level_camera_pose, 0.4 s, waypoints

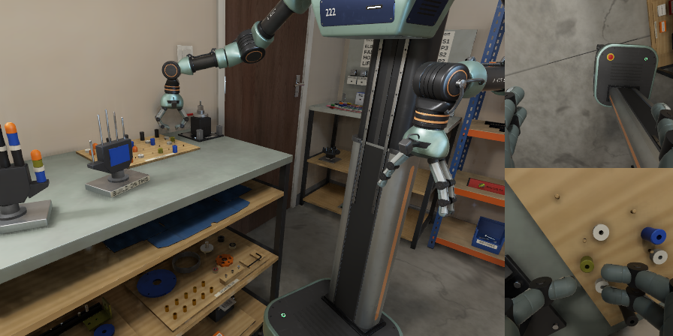R -319 316 1235, -5 100 -2, -92 -5 -38, 22, tips 0 -20 130, 12 19 130, -12 19 130. L 356 274 597, 0 100 0, -52 0 85, 126, tips 0 75 145, 12 -74 147, -12 -74 147. Base. Camera 1226, 1 36 93, 100 -4 0
R420579559495600498408495462022t500500500i500500500m500500500 L589568399500600500448500585126t500500500i500500500m500500500 B500500500

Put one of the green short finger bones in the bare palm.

R420591559495600498404495472022
